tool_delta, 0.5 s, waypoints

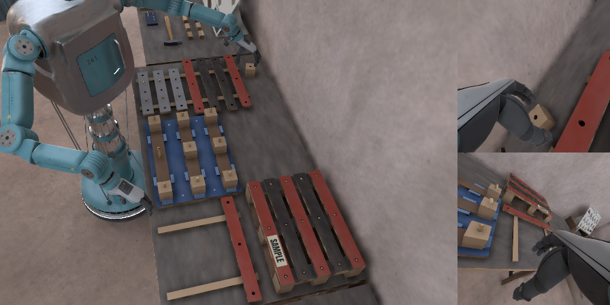R -258 1098 636, 0 100 0, 94 0 -35, 82, tips 15 -2 125, 21 95 126, 4 95 126. L 148 1156 1508, -1 100 -1, -99 -1 12, 70, tips 15 -4 124, 21 -89 126, 4 -89 126. Base. Camera 1245, 4 78 63, 100 -5 0

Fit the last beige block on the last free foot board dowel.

R500500500500500500501t500500500i500500500m500500500 L474479518501499492501t500500500i500500500m500500500 B500500500
